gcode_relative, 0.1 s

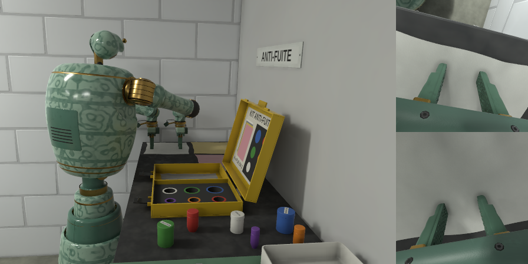R 569 -142 833, 0 -1 -100, 83 56 0, 45. L 478 1 833, 0 0 -100, 84 55 0, 45. Base. Camera -979 -1021 1328, 88 43 -22, 45 -90 2

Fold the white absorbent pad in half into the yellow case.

T1 G91 G1 X0.0 Y-0.3 Z-0.5 A-0.1 B-0.2 C0.0 S40.1
T2 G91 G1 X0.0 Y-0.4 Z0.0 A-0.1 B-0.1 C0.1 S40.5
